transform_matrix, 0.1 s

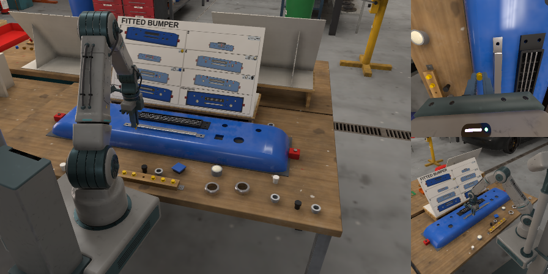R 521 199 119, 0 0 -100, 99 16 0, 13. Base. Camera -457 -559 890, 75 33 -57, 41 -91 0
matrix: -0.159 0.987 -0.003 0.521 0.987 0.159 -0.001 0.199 0.000 -0.003 -1.000 0.119; gripper: 0.013
base: 0.000 0.000 0.000

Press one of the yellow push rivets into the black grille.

matrix: -0.159 0.987 0.001 0.564 0.987 0.159 0.001 0.232 0.001 0.001 -1.000 0.126; gripper: 0.000
